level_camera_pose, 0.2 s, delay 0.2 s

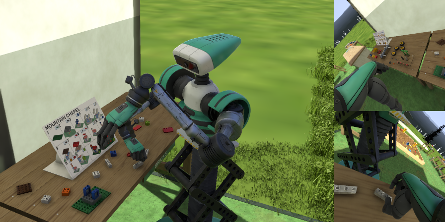R -125 979 1437, 0 100 0, 78 0 -62, 13, tips 17 27 107, 18 67 108, 6 43 74, -10 40 66, -21 39 59. L -151 559 945, 0 100 0, 86 0 50, 96, tips 15 12 123, 21 -106 124, 4 -106 125, -13 -107 122, -28 -104 102. Base. Camera 1798, 1 43 90, 100 -3 0
R469745609500600500578500438013t500500500i500500500m500500500r500500500l500500500 L462640486500600500586500550096t500500500i500500500m500500500r500500500l500500500 B500500500

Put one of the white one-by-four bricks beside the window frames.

R469747609500600500578500438013t500499499r500500499l501500500
